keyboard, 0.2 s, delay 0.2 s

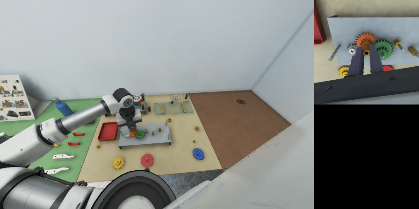R -132 499 312, 1 100 0, 95 0 30, 13. Base. Camera 593, 0 71 71, 100 0 0

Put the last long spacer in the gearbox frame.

> f1 z15
